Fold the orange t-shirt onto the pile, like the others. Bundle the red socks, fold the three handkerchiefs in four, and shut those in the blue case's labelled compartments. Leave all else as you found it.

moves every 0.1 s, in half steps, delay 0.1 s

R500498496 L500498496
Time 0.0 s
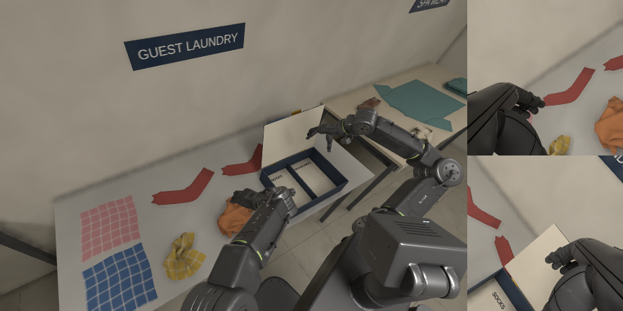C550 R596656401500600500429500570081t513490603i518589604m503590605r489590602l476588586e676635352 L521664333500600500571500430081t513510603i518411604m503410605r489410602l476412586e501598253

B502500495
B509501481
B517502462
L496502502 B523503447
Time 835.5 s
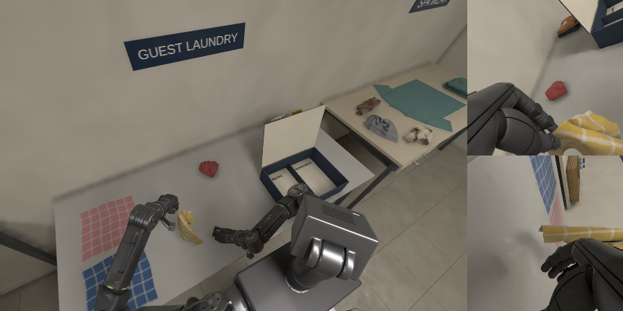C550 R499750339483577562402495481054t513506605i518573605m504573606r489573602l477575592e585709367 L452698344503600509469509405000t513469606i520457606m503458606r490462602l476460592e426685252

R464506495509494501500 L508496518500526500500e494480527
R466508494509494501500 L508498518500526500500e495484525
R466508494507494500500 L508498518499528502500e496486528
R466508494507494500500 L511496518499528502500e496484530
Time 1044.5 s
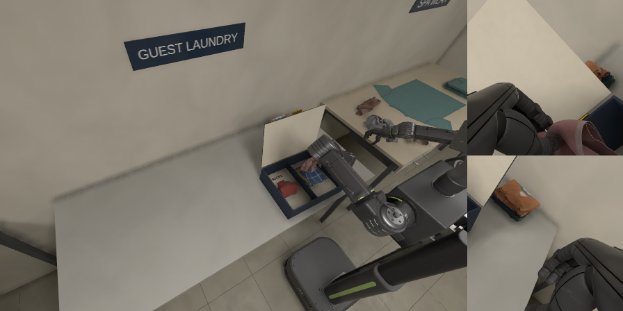C550 R709714466497600504453495588034t513516605i518562606m504562605r490563602l477565592e790663413 L634728450481591536544541420000t512470604i518456606m504459606r490461603l477461592e597653389

hold
hold
hold
hold
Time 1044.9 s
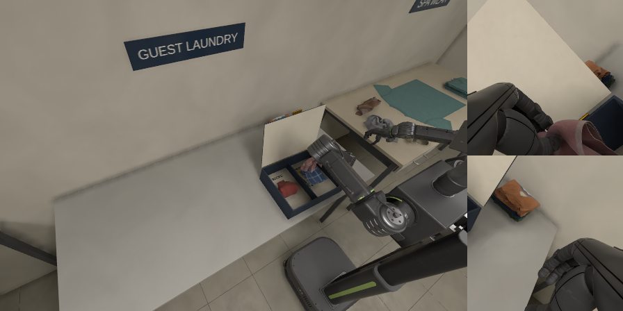C550 R709714466497600504453495588034t513516605i518562606m504562605r490563602l477565592e790663413 L633728450481591536544541420000t512470604i518456606m504459606r490461603l477461592e597653389

hold
hold
hold
hold
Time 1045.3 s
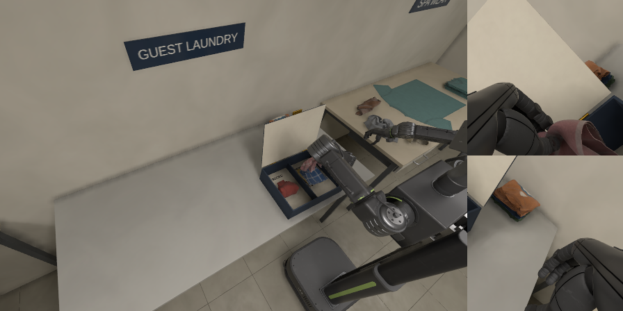C550 R709714466497600504453495588034t513516605i518562606m504562605r490563602l477565592e790663413 L634728450481591536544541420000t512470604i518456606m504459606r490461603l477461592e597653389

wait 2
L496500502502500501500
L492502509503500502500
L488506516505502503500
L486508520507502504500
L486510520507500504500
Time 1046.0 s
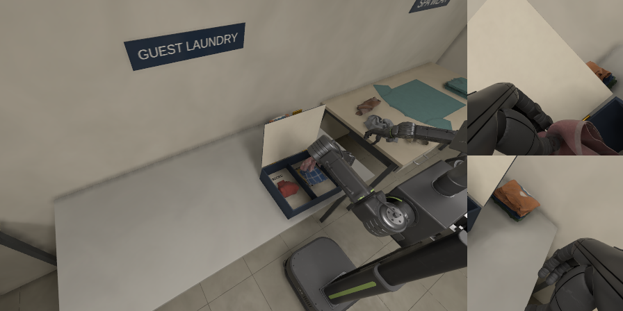C550 R709714466497600504453495588034t513516605i518562606m504562605r490563602l477565592e790663413 L633729452480591537543542420000t512470604i518456606m504459606r490461603l477461592e597653389

L486512520507500504500
L488516516
L490520513503500502500
L493526508
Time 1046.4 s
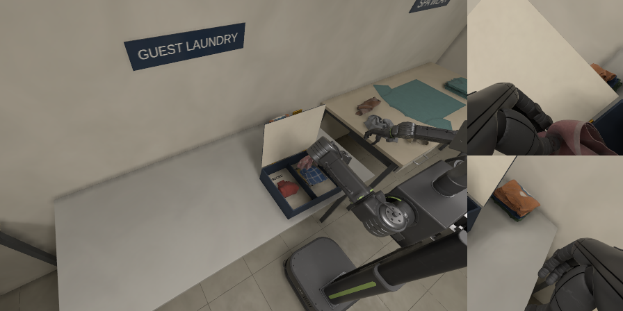C550 R709714466497600504453495588034t513516605i518562606m504562605r490563602l477565592e790663413 L630731456478589540542546422000t512470604i518456606m504459606r490461603l477461592e598657390

L495528504
Re499498502 L497530501e500536500
L500532496e495544497
L503530490501500498500e493542496
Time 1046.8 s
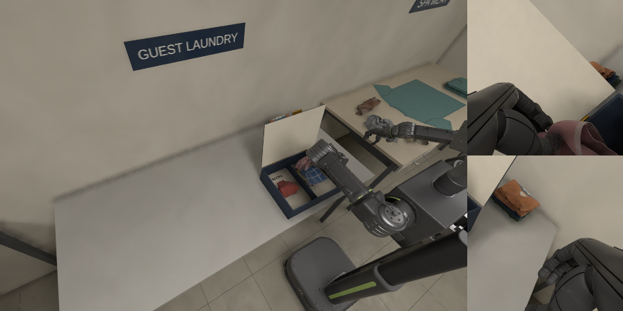C550 R709714466497600504453495588034t513516605i518562606m504562605r490563602l477565592e790663413 L629736457477588541542547422000t512470604i518456606m504459606r490461603l477461592e598661391

L504530486499500497500e492540493
L507528483498500496500e494534494
L508526482497500498500e494530494
L510526478497500498500e498526496
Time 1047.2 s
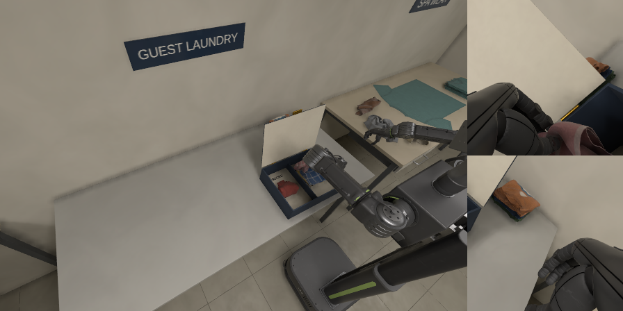C550 R709714466497600504453495588034t513516605i518562606m504562605r490563602l477565592e790663413 L630742456478589540542546422000t512470604i518456606m504459606r490461603l477461592e597668390

L510522478495500497500
L510520476495500497500
L511520474493500496500
L512520472495500497500e508506502
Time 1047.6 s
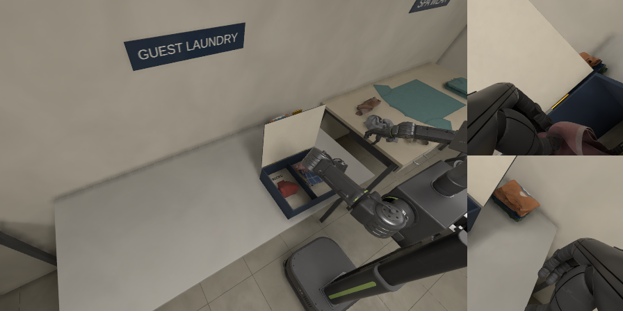C550 R709714466497600504453495588034t513516605i518562606m504562605r490563602l477565592e790663413 L632747452480591537543542420000t512470604i518456606m504459606r490461603l477461592e596672389

L513518473493500496500e512496507
L512518475495500497500e516494509
L512516475495500497500e512496507
L510514478495500497500e509496505
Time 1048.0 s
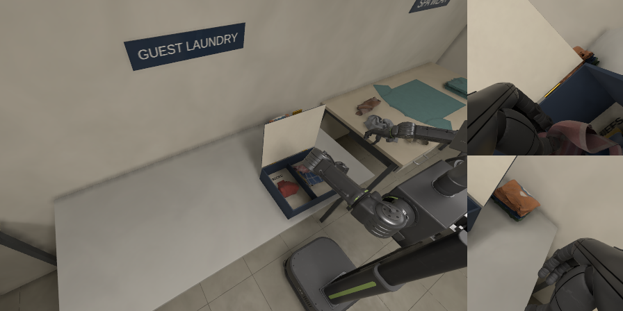C550 R709714466497600504453495588034t513516605i518562606m504562605r490563602l477565592e790663413 L635750447482592534544538419000t512470604i518456606m504459606r490461603l477461592e598672390

L508512482e509496505
L505506487
L502502492
hold
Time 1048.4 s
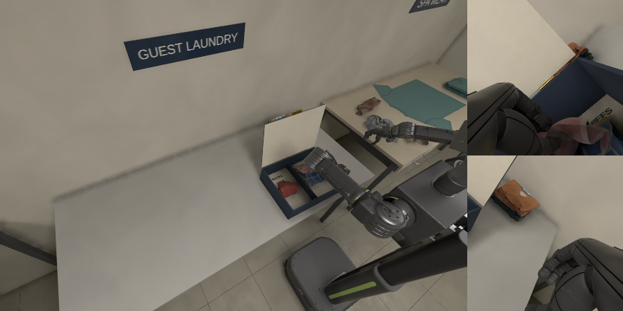C550 R709714466497600504453495588034t513516605i518562606m504562605r490563602l477565592e790663413 L636752445483593532544536418000t512470604i518456606m504459606r490461603l477461592e600672391

hold
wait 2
L498482499497500498500
L497462501493500496500
L495442504488500493500
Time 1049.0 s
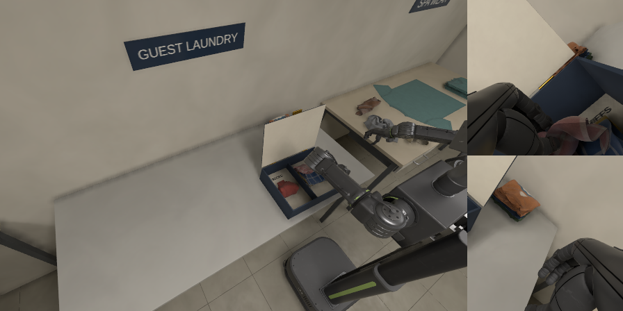C550 R709714466497600504453495588034t513516605i518562606m504562605r490563602l477565592e790663413 L636751445483594531544535418000t512470604i518456606m504459606r490461603l477461592e599670390

L494432506486500492500e481442493
L494426506483500490500e477436489
R499498497500498500500e500500500 L494424503483502490500e479432485
R498498496500488500500 L493424496483510493500e469436477
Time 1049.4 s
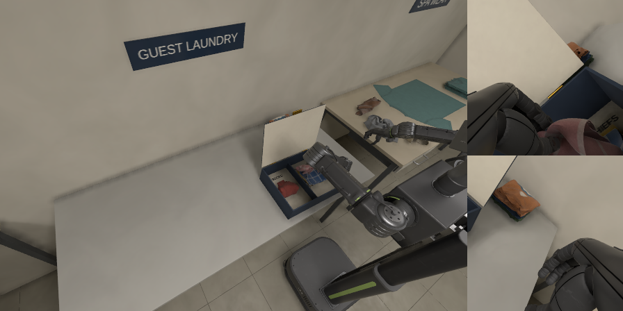C550 R709714466497600504453495588034t513516605i518562606m504562605r490563602l477565592e790662413 L636739446488597522546525415000t512470604i518456606m504459606r490461603l477461592e594659388

R498498496498476499500 L491426488487520495500e462438469
R496496495499466497500 L489426482490526497500e461436464
R497498494498464496500 L489430480490528497500e461436459
R497498494497464498500 L488434477490530497500e463440456
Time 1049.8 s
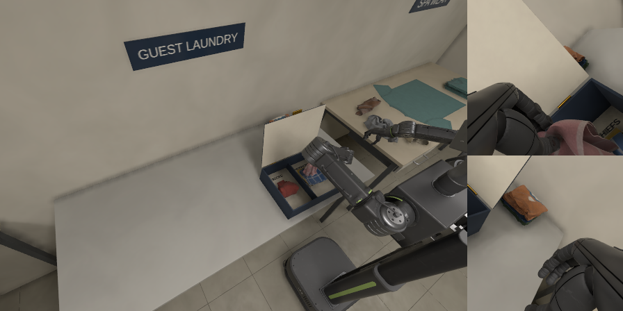C550 R708714466498600503443496582034t513516605i518562606m504562605r490563602l477565592e790663413 L634728444493598516538518409000t512470604i518456606m504459606r490461603l477461592e589650384

R497498494497464498500 L488436477490530497500e465444452
R494498494497462498500 L488440477490530497500e466450450
R492498493498462496500 L486446476490532497500e469456450
R491500492497464494500 L484458477492534498500e466466450
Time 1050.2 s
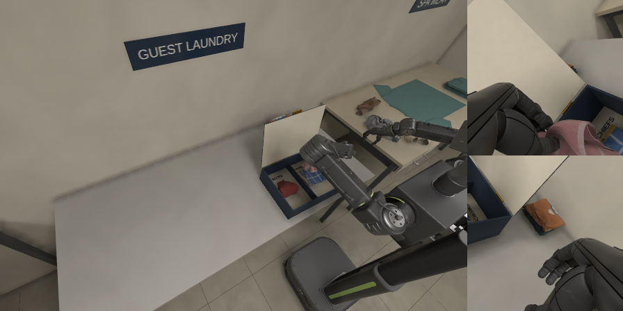C550 R708714465499600501426499567034t513516605i518562606m504562605r490563602l477565592e791664412 L633717441497599511521512403000t512470604i518456606m504459606r490461603l477461592e583640376

R487500490499466490500 L480472475497536498500e466476450
R484502491500466488500 L478484474498536499500
R481502489500466488500 L477490473500536500500
R481502489499466490500 L476492474500536500500
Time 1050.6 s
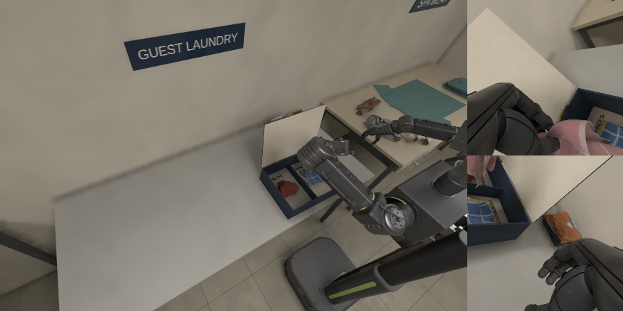C550 R706715464505600500412504547034t513516605i518562606m504562605r490563602l477565592e788661417 L629711436500600509498509400000t512470604i518456606m504459606r490461603l477461592e575635365

R483502490499466490500 L476494474497538501500
R483502490500466488500 L474494473497538501500e480488458
R483502490500466488500 L475494472497538501500e479496460
R481502489500466488500 L475494472500536500500e477500459
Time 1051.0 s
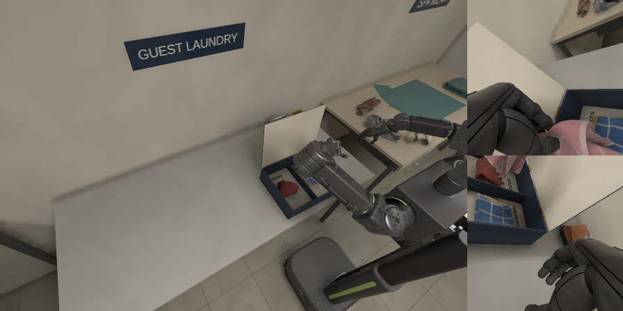C550 R703715463511599501405510530034t513516605i518562606m504562605r490563602l477565592e785659420 L626710433501600508478508403000t512470604i518456606m504459606r490461603l477461592e572633359

R483502490500466488500 L475494472498536499500e482498464
R481502489500466488500 L476494474498536499500e486498469
R484502488500466488500 L476492474499538502500e483510469
R484504488499466490500 L477494475499538502500e473530466
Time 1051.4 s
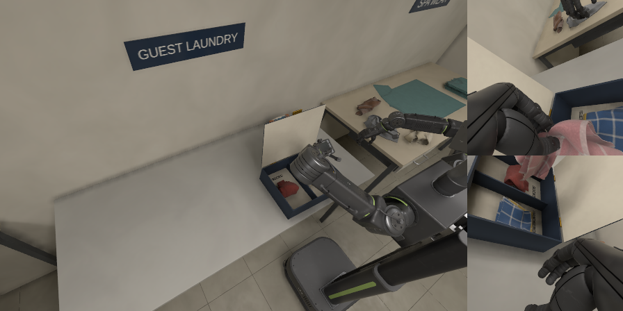C550 R700716462517598504402517509034t513516605i518562606m504562605r490563602l477565592e780656425 L621709428503600506457507410000t512470604i518456606m504459606r490461603l477461592e568633352

R484502488499466490500 L476494474499538502500e466550462
R483502490500466488500 L477494473500538500500
R481502489500466488500 L477494473500538500500
R481502489500466488500e458482529 L477494473498538499500
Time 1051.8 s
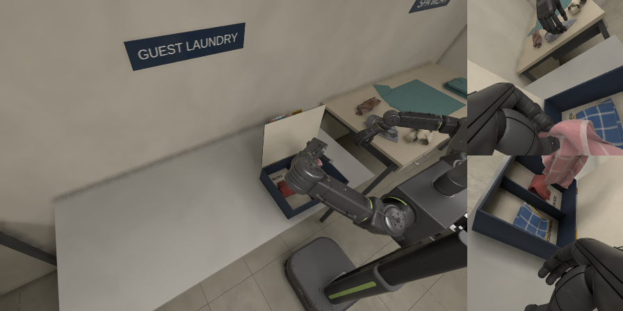C550 R698717460523597507403523489034t513516605i518562606m504562605r490563602l477565592e775654430 L617708424503600505437506422000t512470604i518456606m504459606r490461603l477461592e563639346

R483504490500466488500 L478494474498538499500
R485502489500466488500 L478494474498538499500
R487504490499468490500 L479494476500538500500
R487502490498472492500 L483494478500532500500
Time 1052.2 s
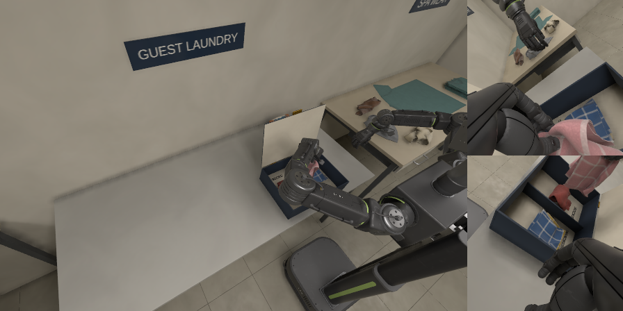C550 R694718459528595513411531466034t513516605i518562606m504562605r490563602l477565592e767651435 L612707419505600503420506441000t512470604i518456606m504459606r490461603l477461592e559649340

R489502491500478493500 L485496482500524500500
L492498486499514502500
R498498496501494498500 L497498494
hold
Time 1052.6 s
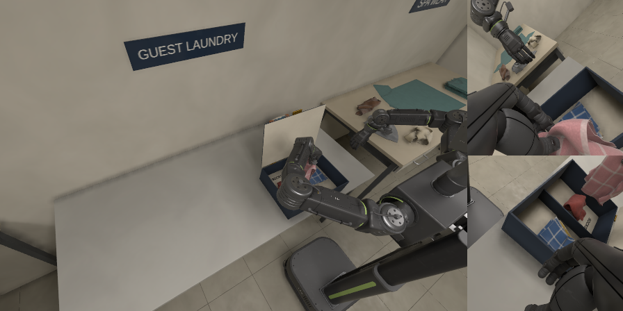C550 R692718458530594516417534456034t513516605i518562606m504562605r490563602l477565592e764651437 L610707417505600503412506452000t512470604i518456606m504459606r490461603l477461592e559651339

L501498498500500500500
hold
hold
hold
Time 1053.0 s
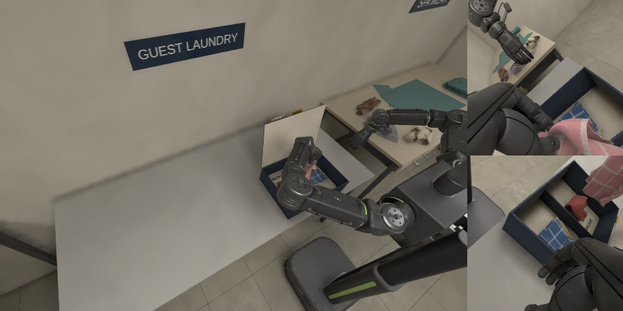C550 R692718458530594516417534455034t513516605i518562606m504562605r490563602l477565592e764651437 L610707417505600503412506453000t512470604i518456606m504459606r490461603l477461592e559651339

hold
hold
hold
hold
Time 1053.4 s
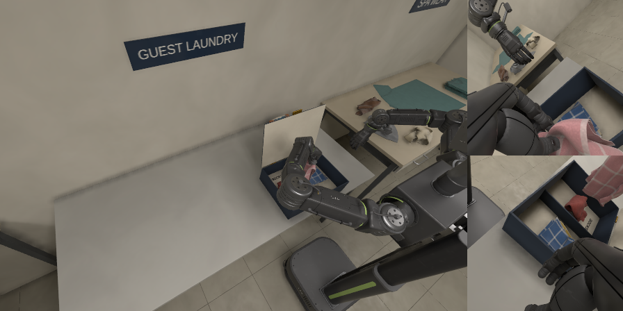C550 R692718458530594516417534455034t513516605i518562606m504562605r490563602l477565592e764651437 L610707417505600503412506453000t512470604i518456606m504459606r490461603l477461592e559651339

hold
hold
hold
hold
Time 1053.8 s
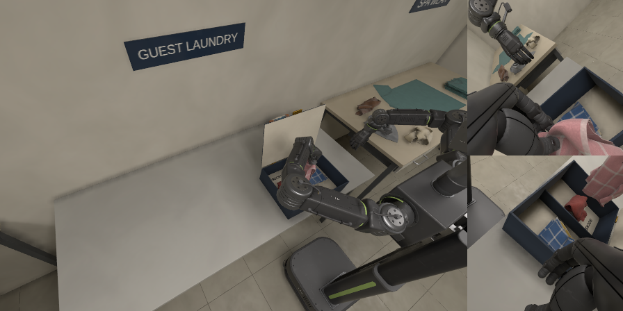C550 R692718458530594516417534455034t513516605i518562606m504562605r490563602l477565592e764651437 L610707417505600503412506453000t512470604i518456606m504459606r490461603l477461592e559651339

hold
B500502500
B500507500
B501515500
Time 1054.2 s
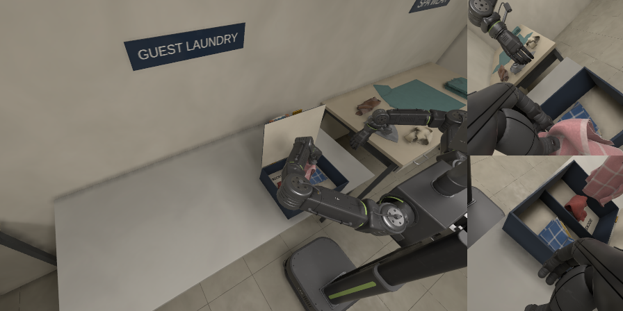C550 R692718458530594516417534455034t513516605i518562606m504562605r490563602l477565592e763651436 L610707417505600502412505453000t512470604i518456606m504459606r490461603l477461592e558651339

B501522500
B502529500
B502535500
B502542500
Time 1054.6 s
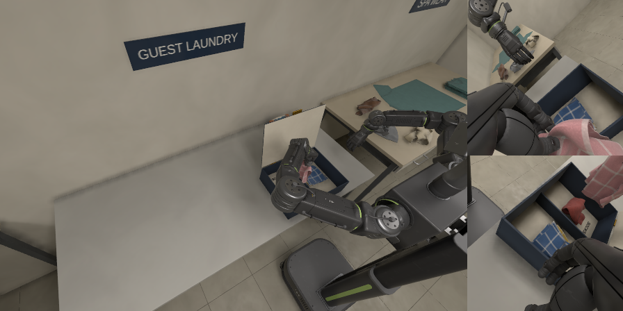C550 R685718455530594516417534455034t513516605i518562606m504562605r490563602l477565592e756651433 L602707413505600502412505453000t512470604i518456606m504459606r490461603l477461592e551651335

B503548499
B503553499
B503557500
B503561500
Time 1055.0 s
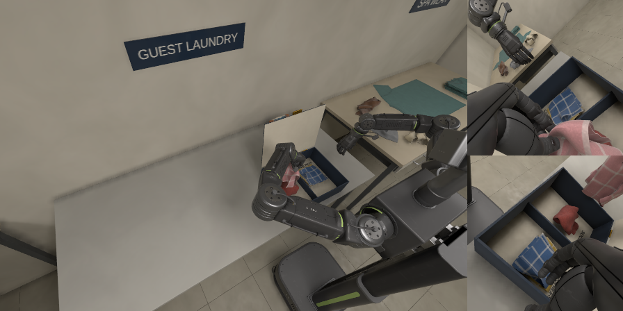C550 R665718445530594516417534456034t513516605i518562606m504562605r490563602l477565592e733651422 L582707404505600502412505453000t512470604i518456606m504459606r490461603l477461592e528651325

B504565500
B504569499
B504571499
B504572499
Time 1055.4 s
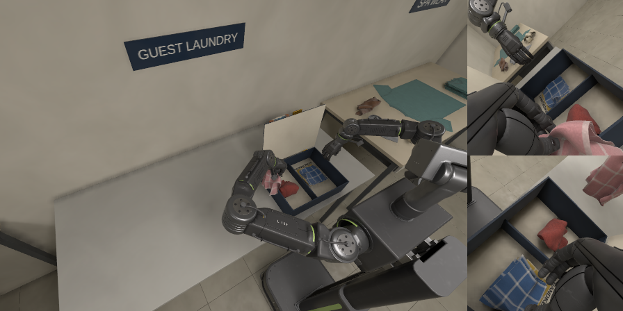C550 R640718434530594516417534456034t513516605i518562606m504562605r490563602l477565592e708651410 L557707393505600502412505453000t512470604i518456606m504459606r490461603l477461592e502651314

B504573500
B504573500
B504572500
B504571500
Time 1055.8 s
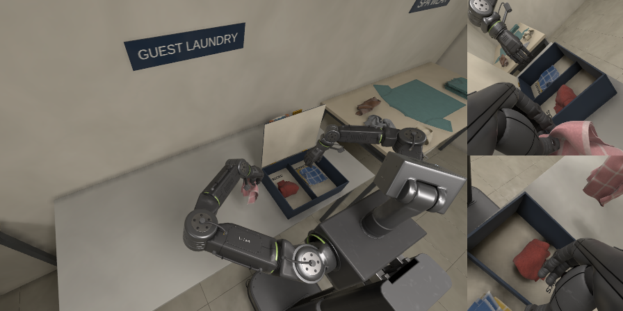C550 R612718421530594516417534456034t513516605i518562606m504562605r490563602l477565592e680651398 L529707380505600503412506453000t512470604i518456606m504459606r490461603l477461592e474651301

B504569499
B504566499
B503562500
B503558500
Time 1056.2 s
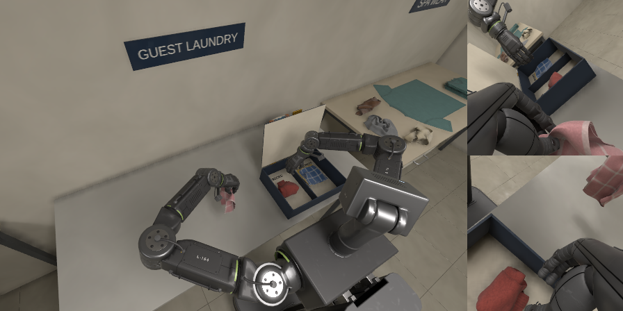C550 R589718410530594516417534456034t513516605i518562606m504562605r490563602l477565592e661651389 L506707369505600503412506453000t512470604i518456606m504459606r490461603l477461592e455651292

B503554500
B503549499
B502543500
B502536500
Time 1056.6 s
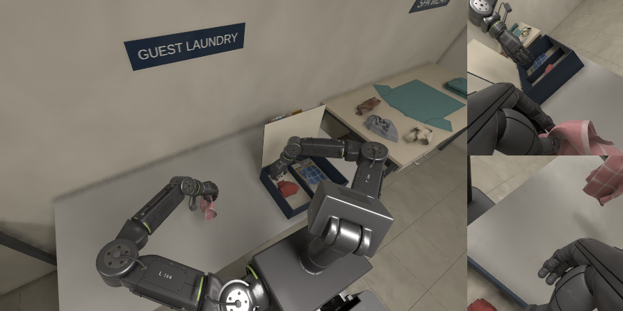C550 R566718400530594516417534456034t513516605i518562606m504562605r490563602l477565592e636651377 L483707359505600503412506453000t512470604i518456606m504459606r490461603l477461592e430651281

B502530500
B501523499
B501517500
B501509500
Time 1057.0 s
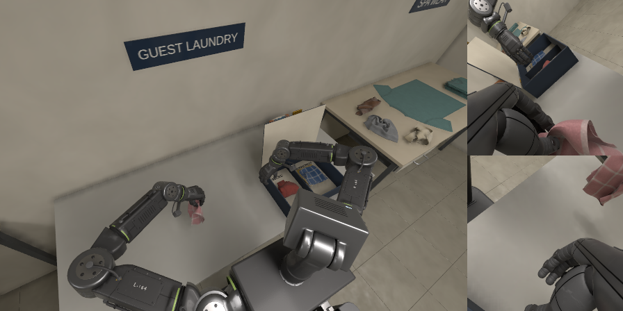C550 R556718395530594516417534456034t513516605i518562606m504562605r490563602l477565592e628651374 L473707354505600503412506453000t512470604i518456606m504459606r490461603l477461592e422651277

hold
hold
hold
hold
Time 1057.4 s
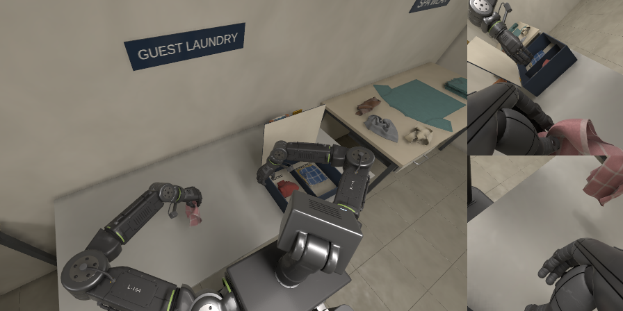C550 R554718394530594516417534456034t513516605i518562606m504562605r490563602l477565592e626651373 L471707354505600503412506453000t512470604i518456606m504459606r490461603l477461592e420651277

hold
hold
hold
hold
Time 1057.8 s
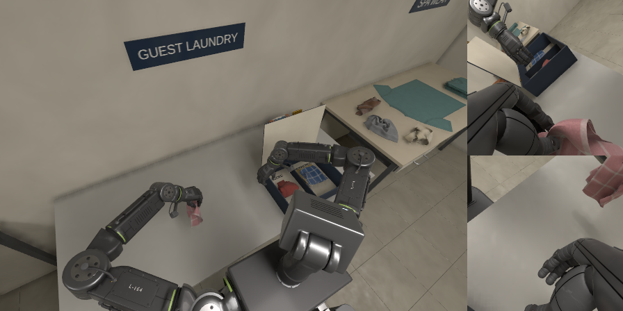C550 R554718394530594516417534456034t513516605i518562606m504562605r490563602l477565592e626651373 L471707354505600503412506453000t512470604i518456606m504459606r490461603l477461592e420651277

hold
hold
hold
hold
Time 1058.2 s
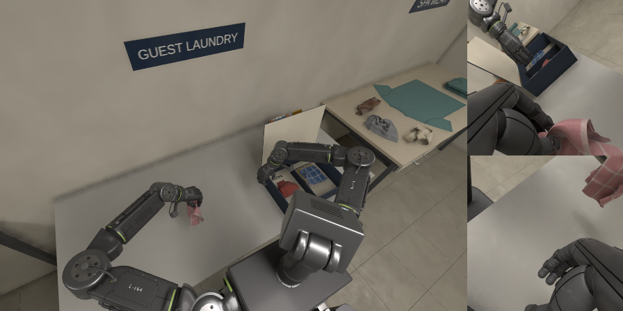C550 R554718394530594516417534456034t513516605i518562606m504562605r490563602l477565592e626651373 L472707354505600502412506453000t512470604i518456606m504459606r490461603l477461592e420651277

hold
hold
hold
hold
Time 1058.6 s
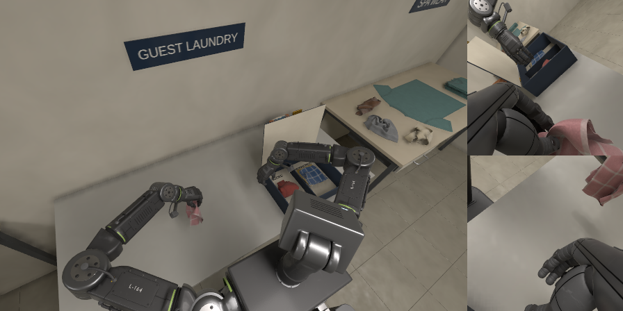C550 R554718394530594516417534456034t513516605i518562606m504562605r490563602l477565592e626651373 L471707354505600502412506453000t512470604i518456606m504459606r490461603l477461592e420651277

hold
hold
hold
hold
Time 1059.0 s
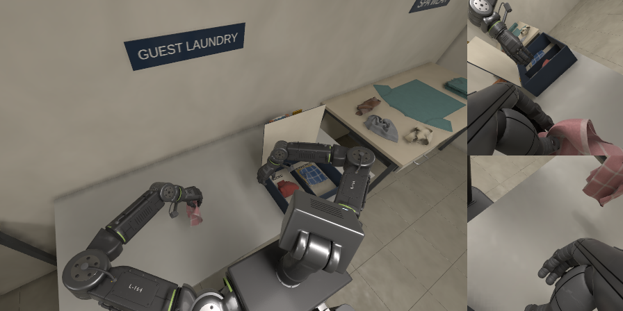C550 R554718394530594516417534456034t513516605i518562606m504562605r490563602l477565592e626651373 L471707354505600502412506453000t512470604i518456606m504459606r490461603l477461592e420651277

hold
hold
Rt507503500i500505500m500502500
Rt529517496i501519499m500514502r499506501l500501500
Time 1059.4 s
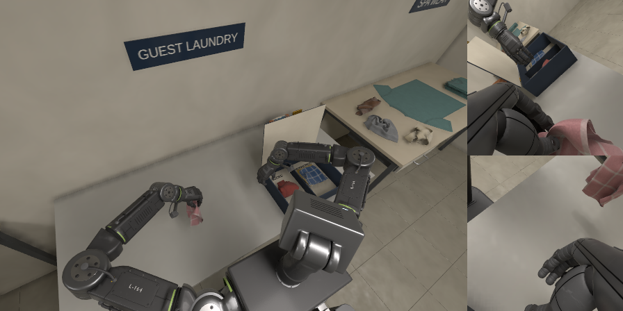C550 R554718394530594516417534456034t513516605i518562606m504562605r490563602l477565592e626651373 L471707354505600502412506453000t512470604i518456606m504459606r490461603l477461592e420651277

Rt543535485i503543489m500535501r498520502l497510498
Rt538550471i504549479m500550491r497544492l494521494
Rt512555462m500551479r497547484l491532485
Rt491543469i502516487r498534483
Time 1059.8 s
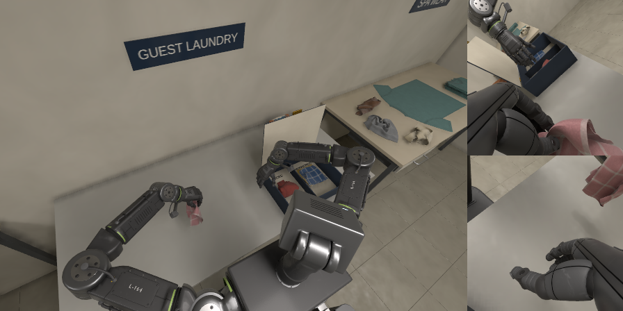C550 R554718394530594516417534456040t555545593i520600598m503594607r488583604l474574590e626651373 L471707354505600502412506453000t512470604i518456606m504459606r490461603l477461592e420651277

Rt487524482i501507493l496515489
Rt492509493i501505495m500506494r499508493l499506494
Rt496503497r499506494l499505494
R499500497t498502499 L501502498
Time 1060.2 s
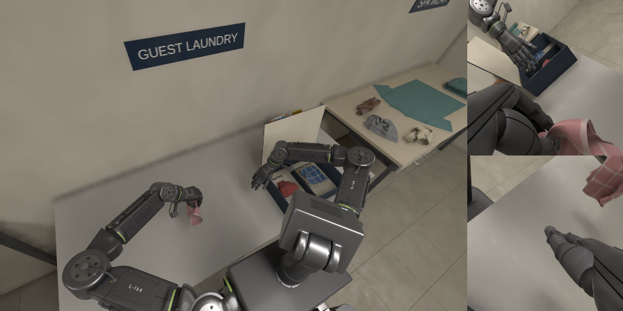C550 R554718394530594516417534456024t549586563i522619583m503627587r486618586l467599576e626651373 L471707354505600502412506453000t512470604i518456606m504459606r490461603l477461592e420651277

R492506493r500501498 L501514498
R486512488t500500501r500499500 L502530497
R478520482 L502544497
R474522480r500499500 L502552497
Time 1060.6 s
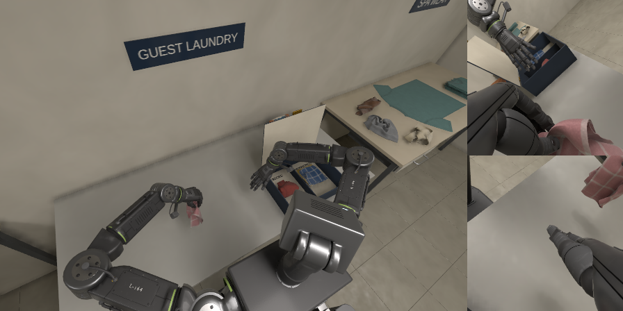C550 R553719394530594516417534456024t547588562i523621581m503629585r485619585l467603571e625651373 L472709354505600502412505453000t512470604i518456606m504459606r490461603l477461592e420652277

R471526478r500503496 L502560497
R469526477t501500500r500504495 L502564497e503522515
R469528477e468504516 L502566497
R469528477 L503564499
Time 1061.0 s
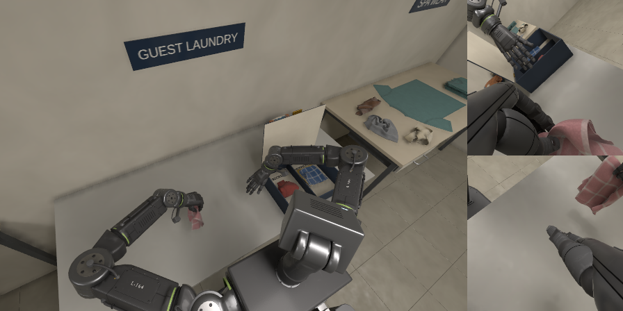C550 R547724390530594516417534456025t548587562i523621581m503629585r486618586l467603571e619652376 L472721354505600502412506453000t512470604i518456606m504459606r490461603l477461592e420657279

R469528477 L503564499
R468530475t499500500 L502566497
R467528476 L500564496
R466530475 L499560495
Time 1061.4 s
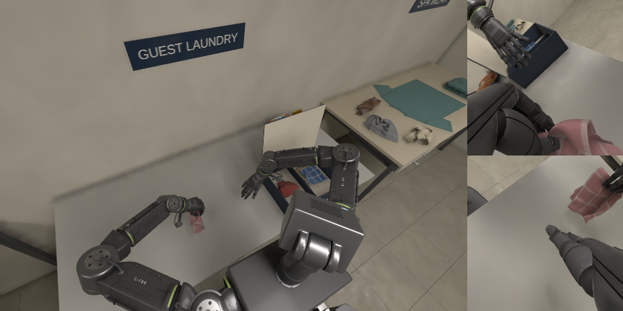C550 R542729387530594516417534456025t548587562i523621581m503629585r486619585l467603571e615653378 L472731354505600502412506453000t512470604i518456606m504459606r490461603l477461592e420661281

R463532476 L497556494
R461534475t498501500 L492550493
R458536473e445510515 L487544490
R456536472t500500501 L484540488
